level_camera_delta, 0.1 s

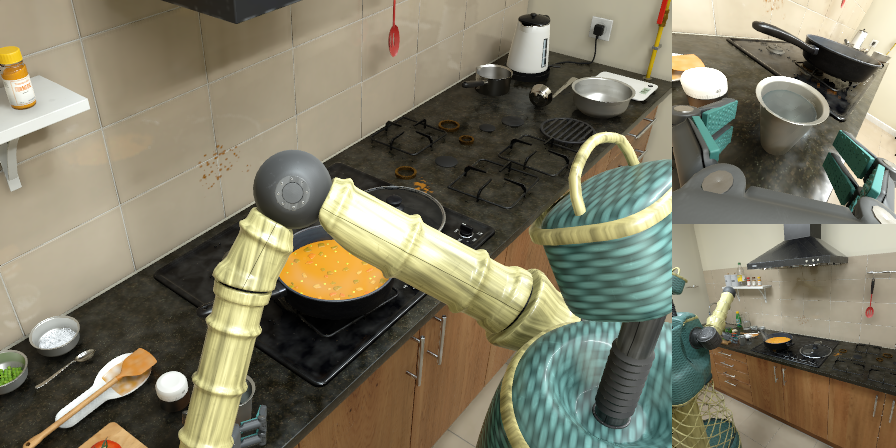R -210 1037 833, 8 42 90, 100 0 -9, 112. Base. Camera 1098, -1 58 81, 100 1 0

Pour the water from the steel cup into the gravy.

R502513530500500500500 B500500500
